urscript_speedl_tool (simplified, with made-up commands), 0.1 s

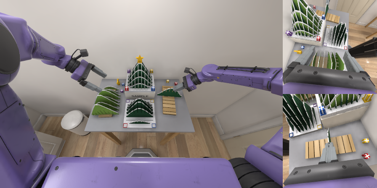R 233 509 402, -64 77 7, 11 0 99, 1. L -210 369 340, 65 76 -1, -1 0 -100, 94. Base. Head 0 54. Camera 1501, 0 81 58, 100 0 0

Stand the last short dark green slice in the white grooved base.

right: speedl(in_tool([0.114, -0.014, -0.114, 0.00, 0.00, 0.00]), a=5)
right: rq_move(255)
left: speedl(in_tool([0.000, 0.000, 0.000, 0.00, 0.00, 0.00]), a=5)
left: rq_move(0)
set_base([0.000, 0.000, 0.00])
set_head([0.00, 0.00])
